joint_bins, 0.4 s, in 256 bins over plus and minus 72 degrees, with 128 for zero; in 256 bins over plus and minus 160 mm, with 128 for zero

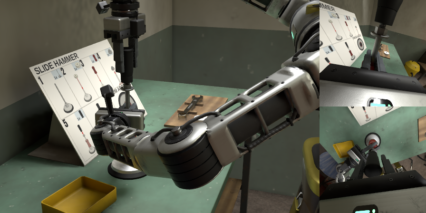R joints 118 4 -112 66 -57 85 71, 496 -2 288, 0 0 -100, -29 -96 0, 47. L joints 59 33 -80 78 -11 42 -108, 499 -22 168, 7 -100 -3, -100 -7 0, 12. Torso joints 473. Base. Camera 176 963 546, 22 -91 -34, -97 -24 -1

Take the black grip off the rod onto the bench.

132 127 121 129 135 124 189 109 128 128 128 128 128 128 128 1 128 128 128 128
